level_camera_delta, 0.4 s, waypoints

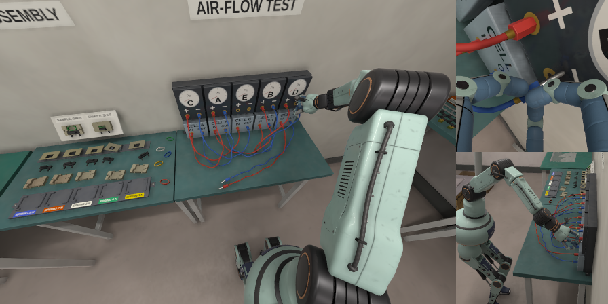R 383 531 690, -19 70 69, 69 -40 60, 3, tips 0 -13 133, 1 2 125, -10 10 134. Base. Head -10 54. Camera 693, 0 81 59, 100 0 0

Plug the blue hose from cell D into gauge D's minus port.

R501496505520504521497t500507495i507504507m507490492 B500500500 E499499
